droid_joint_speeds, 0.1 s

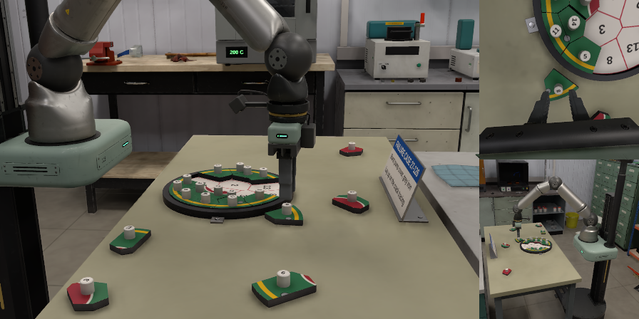R joints 24 42 0 91 1 47 -18, 561 -235 57, 0 0 -100, 11 99 0, 32. Torso joints 513. Base. Camera 599 -1070 354, -14 95 -28, 99 14 -2

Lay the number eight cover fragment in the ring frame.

[0.00, 0.00, 0.00, 0.00, 0.00, 0.00, 0.00, 0.71, 0.000, 0.000, 0.000, 0.00]
